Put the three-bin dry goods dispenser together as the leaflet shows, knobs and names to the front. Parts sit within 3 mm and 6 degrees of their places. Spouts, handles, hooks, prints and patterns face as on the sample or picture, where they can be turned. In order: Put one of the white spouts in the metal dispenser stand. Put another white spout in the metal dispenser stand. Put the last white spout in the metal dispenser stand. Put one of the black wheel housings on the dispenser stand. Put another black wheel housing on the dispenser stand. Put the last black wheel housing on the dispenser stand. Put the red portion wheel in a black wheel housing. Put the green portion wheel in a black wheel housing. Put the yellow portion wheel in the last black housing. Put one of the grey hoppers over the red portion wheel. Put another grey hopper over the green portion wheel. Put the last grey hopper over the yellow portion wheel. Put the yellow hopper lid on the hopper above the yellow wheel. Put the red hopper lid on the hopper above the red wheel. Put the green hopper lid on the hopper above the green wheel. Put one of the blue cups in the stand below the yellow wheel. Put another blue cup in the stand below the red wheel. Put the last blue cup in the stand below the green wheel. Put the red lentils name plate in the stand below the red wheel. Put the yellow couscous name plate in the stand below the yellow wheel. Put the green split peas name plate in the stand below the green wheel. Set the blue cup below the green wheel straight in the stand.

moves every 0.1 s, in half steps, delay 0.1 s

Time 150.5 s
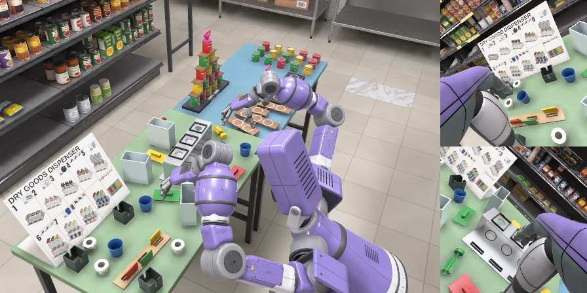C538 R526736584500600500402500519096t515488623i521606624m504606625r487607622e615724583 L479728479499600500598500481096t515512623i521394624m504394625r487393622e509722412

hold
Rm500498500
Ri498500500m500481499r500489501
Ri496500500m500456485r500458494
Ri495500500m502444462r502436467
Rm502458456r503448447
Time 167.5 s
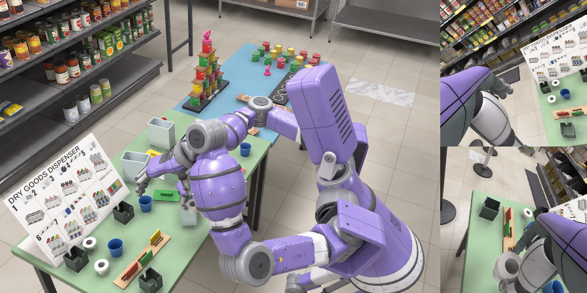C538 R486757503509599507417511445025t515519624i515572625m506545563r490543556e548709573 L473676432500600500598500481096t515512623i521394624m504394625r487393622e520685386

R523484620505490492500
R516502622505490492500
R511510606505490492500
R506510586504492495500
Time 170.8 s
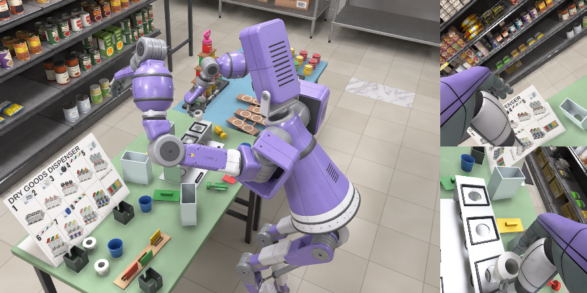C538 R483757632518598508409519462025t515519624i515572625m506545563r490543556e568710657 L435676536500600500588500453096t515512623i521394624m504394625r487393622e467685479

hold
hold
hold
hold
R498506501
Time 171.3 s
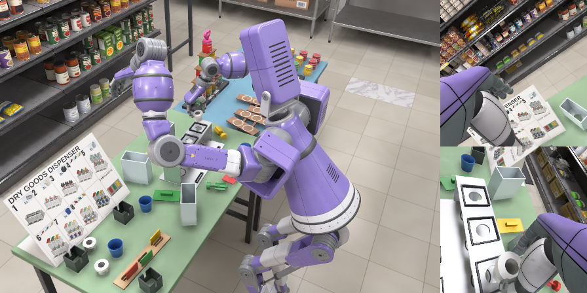C538 R483757633518598508409519462025t515519624i515572625m506545563r490543556e567710657 L435676537500600500588500453096t515512623i521394624m504394625r487393622e467685479

R497516502
R497528502
R497534499
R497530499
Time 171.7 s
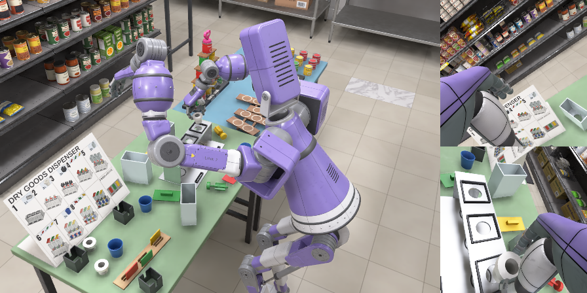C538 R483762633518598508409519462025t515519624i515572625m506545563r490543556e567712657 L435676537500600500588500453096t515512623i521394624m504394625r487393622e467685479

R500522500
R500510500
hold
hold
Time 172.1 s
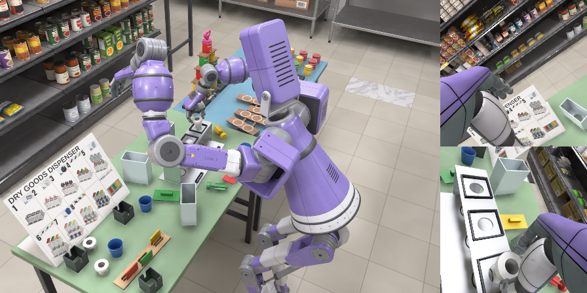C538 R482765633518598508409519462025t515519624i515572625m506545563r490543556e567714657 L435676537500600500588500453096t515512623i521394624m504394625r487393622e467685479

R502508499498500501500
R502518499
R500520500
R500516500
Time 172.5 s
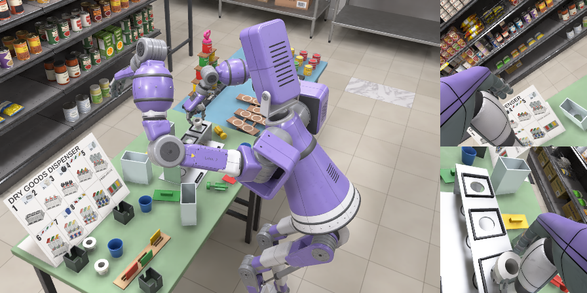C538 R483768633517598507409519462025t515519624i515572625m506545563r490543556e567715657 L435676537500600500588500453096t515512623i521394624m504394625r487393622e467685479

R497510499
R494506499
R497506499498500501500
R500508500498500504500
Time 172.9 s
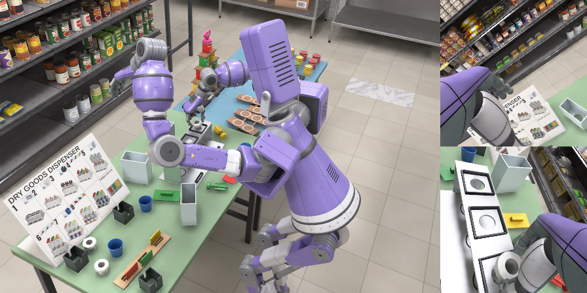C538 R482770633517598506409518462025t515519624i515572625m506545563r490543556e567716657 L435676537500600500588500453096t515512623i521394624m504394625r487393622e467685479

R507512503494500513500
R512518504492500521500
R512524504492500521500t502515497i502487497
R509524504493500519500
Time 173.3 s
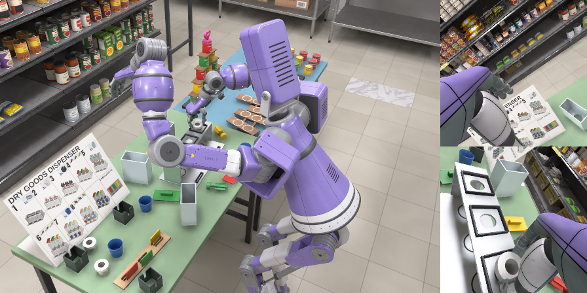C538 R484775633503600501408503461025t515518624i515571625m506545563r490543556e575719658 L435676537500600500588500453096t515512623i521394624m504394625r487393622e467685479

hold
hold
R500502500
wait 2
Li499500500m500507500r500502500
Li497500500m500533494r500520501
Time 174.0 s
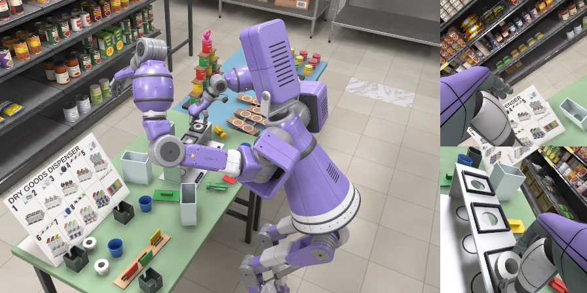C538 R484776633500600499408500462025t515519624i516572625m506545563r490543556e578720658 L435676537500600500588500453096t515512623i521394624m504395625r487394622e467685479

Li495500500m501556473r501552487
Li495500500m502552457r502563457
Lm502529460r502543447
Lr502515460
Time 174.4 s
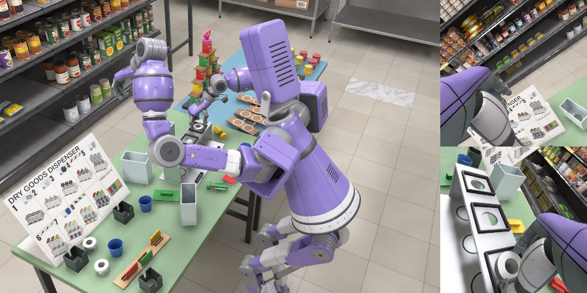C538 R484776633500600499408500462025t515519624i516572625m506545563r490543556e578720658 L435676537500600500588500453073t515512623i516395624m505453592r489455596e467685479

Lm501502491r501502486
Lm500501494r500500494
Rt501512498i501488498 Lt500499501i500506502m500500496
Rt500505499i500495499 L495508496t500493502i500513502
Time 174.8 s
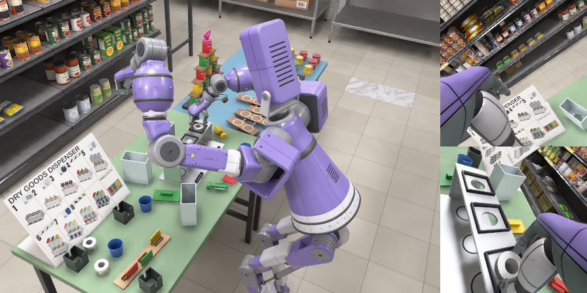C538 R484776633500600499408500462025t515519624i516572625m506545563r490543556e578720658 L435676537500600500588500453072t515512623i515395624m506457576r490460568e467685479

R500504500t500499500i500501500 L491518489t500489501i500515501e502508480
Rt500499500i500501500 L482536478t500488501i500507500e508512455
Rt500499500i500502500 L471552469t500490500i500503500e511524439
R500496500t500498500i500503500 L461574456t500497501i500506501m500500499e511538434
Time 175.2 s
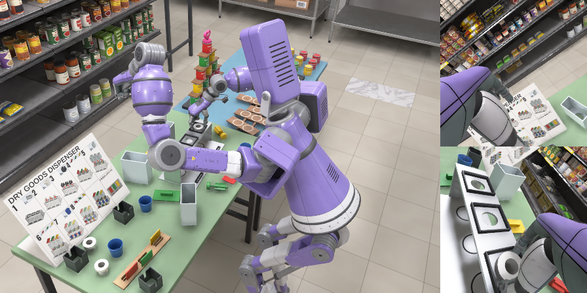C538 R484776633500600499408500462027t515517624i515573625m506545563r490543556e578720658 L431684532500600500588500453052t515499625i515408626m506456574r490460566e468689471

R500486500t500496500i500506500m500500501 L453590447t500501500i500501500m500500499
R498462501t500494500i500507500m500499505r500498504 L449598444t500500499m500501500
R500438500t500497500i500505500m500498507r500499505e499472503 L450600442t500488500i500508500m500500499r500500498
R506414506m500498508r500499505 L449600440t501476499i501522499m500500497r500500497
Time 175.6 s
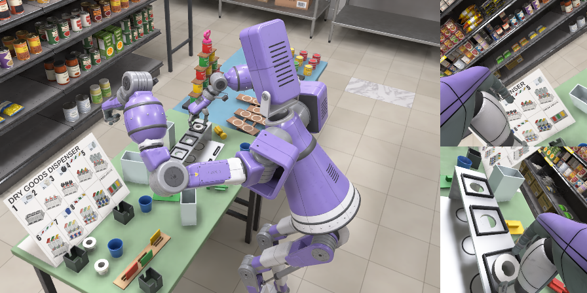C538 R484770634500600500408500462034t515513624i515579625m506544565r490542558e578717659 L422702522500600500588500453050t515498625i515410626m506457574r490460566e472701457

R514398515m500500506r500499506 L449598440t500500499i500498500m500500501r500500501
R521388527m500501504 L449600440t500508499r500500502
R529388536m500501503r500499504 L449602440m500500502
R528402534 L448600443501502502500
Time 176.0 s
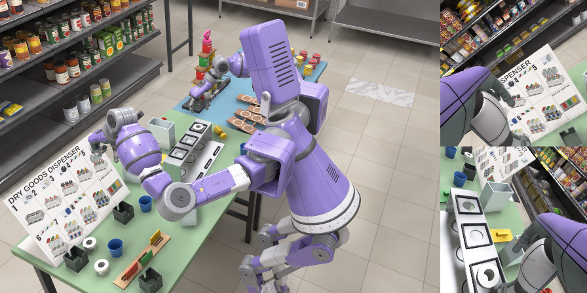C538 R487747638500600500408500462035t515512624i515581625m506544573r490540565e582710659 L411724509500600500588500453044t515493624i515412626m506457574r490460566e478710447

R524422527e509472499 L448600443
R517446520e509478499 L451600443500500500500
R510466513 L451602443
R504484507 L453608447
